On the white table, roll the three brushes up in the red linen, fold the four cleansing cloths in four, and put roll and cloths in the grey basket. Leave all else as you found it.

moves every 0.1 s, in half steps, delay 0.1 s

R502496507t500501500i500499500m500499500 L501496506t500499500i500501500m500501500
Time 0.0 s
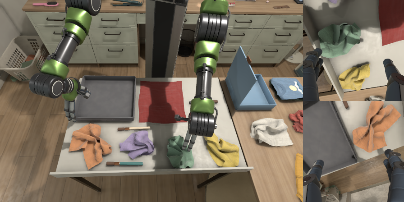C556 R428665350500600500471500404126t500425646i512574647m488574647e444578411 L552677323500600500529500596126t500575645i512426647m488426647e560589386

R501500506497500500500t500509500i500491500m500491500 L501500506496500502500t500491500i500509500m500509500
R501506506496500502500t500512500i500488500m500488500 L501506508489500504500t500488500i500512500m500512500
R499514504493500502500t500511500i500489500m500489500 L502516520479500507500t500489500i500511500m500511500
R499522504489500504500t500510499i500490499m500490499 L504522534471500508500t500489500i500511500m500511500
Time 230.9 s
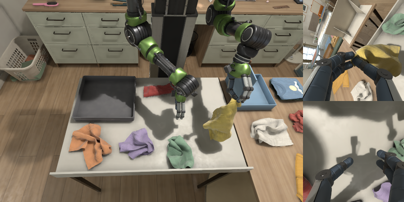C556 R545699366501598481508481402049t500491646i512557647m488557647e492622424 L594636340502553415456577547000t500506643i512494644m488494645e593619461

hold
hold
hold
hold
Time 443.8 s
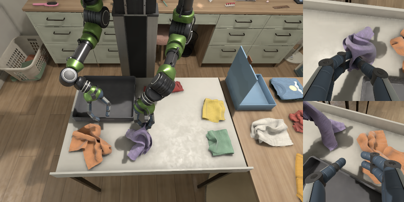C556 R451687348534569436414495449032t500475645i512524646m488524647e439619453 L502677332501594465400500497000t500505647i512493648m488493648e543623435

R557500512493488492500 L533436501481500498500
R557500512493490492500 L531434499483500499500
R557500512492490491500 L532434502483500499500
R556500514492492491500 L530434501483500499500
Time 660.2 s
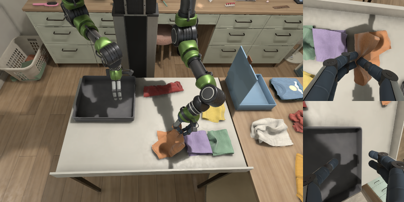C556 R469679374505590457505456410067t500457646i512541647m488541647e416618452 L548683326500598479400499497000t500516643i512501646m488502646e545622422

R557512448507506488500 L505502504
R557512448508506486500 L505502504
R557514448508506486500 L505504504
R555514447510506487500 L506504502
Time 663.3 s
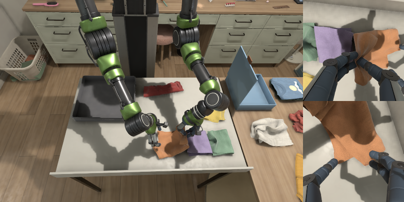C556 R518700327536592487481493402067t500457646i512542647m488541647e457608385 L553688326500599483400500497000t500516643i512501646m488502646e547621419

hold
hold
R499504502
R500510503
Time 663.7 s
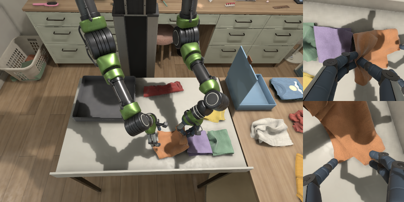C556 R517700327536592487481493402067t500457646i512542647m488541647e457608385 L552688327500599483400500497000t500516643i512501646m488502646e547621419

R502520501500498500500
R502526501
R503528500
R502526501500498500500
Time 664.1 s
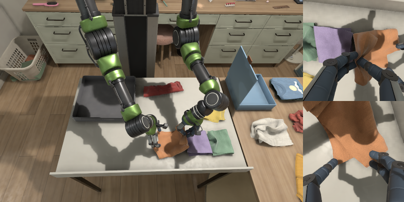C556 R518704327536592487482493402067t500457646i512542647m488541647e459606382 L552688327500599483400500497000t500516643i512501646m488502646e547621419

R502520501
R500514503
hold
hold
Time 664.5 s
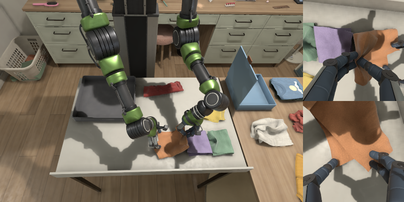C556 R518708327536592487483493402067t500457646i512542647m488541647e463598374 L553688326500599483400500497000t500516643i512501646m488502646e547621419

hold
hold
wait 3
Re495512506
Re485532522 L499496502e500510497
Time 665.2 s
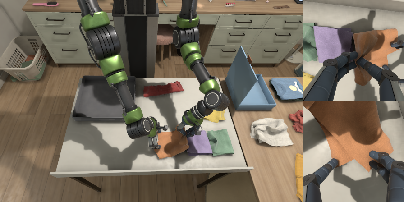C556 R518708327536592488483493402067t500457646i512542647m488541647e464598374 L553688327500599483400500497000t500516643i512501646m488502646e547621419

Re480552535 Le501516498
Re477560538 Le500522500
Re481556533 L498498503e500526500
Re484548526 Le501526498
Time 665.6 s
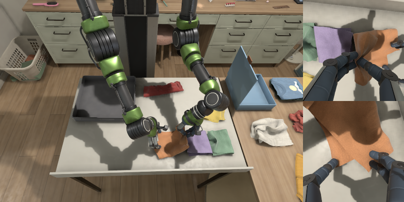C556 R518708327536593488483494402067t500457646i512542647m488541647e461604378 L553688327500599483400500497000t500516643i512501646m488502646e547624420

Re489538517
hold
hold
hold
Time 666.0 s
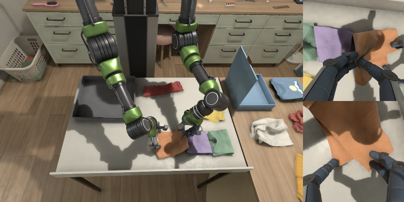C556 R518707327536593488483493402067t500457646i512542647m488541647e459611383 L552688327500599483400500497000t500516643i512501646m488502646e547627420

hold
R498500503
R499502502
R499506502
R499508502
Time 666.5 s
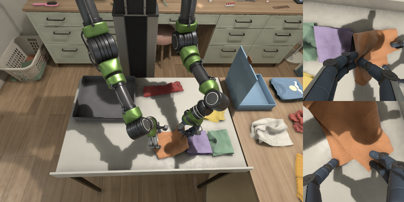C556 R518708327536592488483493402067t500457646i512542647m488541647e459612383 L552688327500599483400500497000t500516643i512501646m488502646e547627420

R499508502
R500506500
R499506502
R499506502
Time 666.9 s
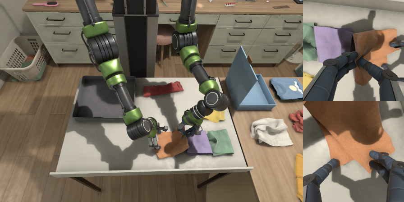C556 R519709327536592488483494402068t500457646i512542647m488541647e460610380 L552688327500599483400500497000t500516643i512501646m488502646e547627420

R498504503
R498502503
hold
hold
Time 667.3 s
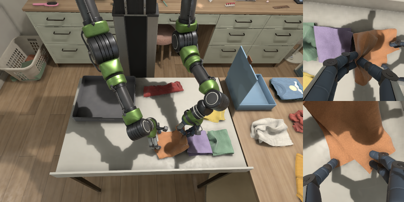C556 R519709327536592488483494402067t500457645i512542647m488541647e460609380 L552688327500599483400500497000t500516643i512501646m488502646e547627420

hold
hold
R498502503500498500500
R499504502503498500500
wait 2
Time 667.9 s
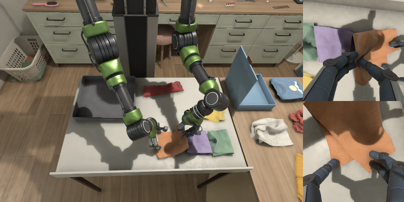C556 R519709327536592489483495402067t500457645i512542647m488541647e461608379 L552688327500599483400500497000t500516643i512501646m488502646e547627420

Rm500501500
R496502505
Rt500501500m500502501
hold
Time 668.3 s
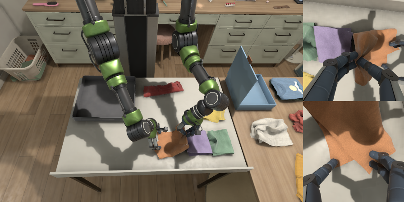C556 R519709327536593490484495401068t500456646i512542647m488541646e461607377 L552688327500599483400500497000t500516643i512501646m488502646e547627420

hold
Rt500503500i500498500m500498501
R497502508t500511500i500489500m500489500
R497500510500502500500t500512500i500488500m500488500
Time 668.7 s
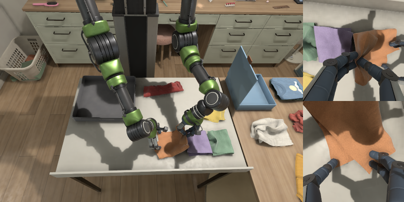C556 R519709327536593489484495402063t500459646i512539647m488540647e461608378 L552688327500599483400500497000t500516643i512501646m488502646e547627420

R498502516500506500500t500512500i500488500m500488500
R498502522500510500500t500512500i500487500m500488500
R499502524500510500500t500512500i500487500m500488500
R499504524497512500500t500512500i500487500m500488500
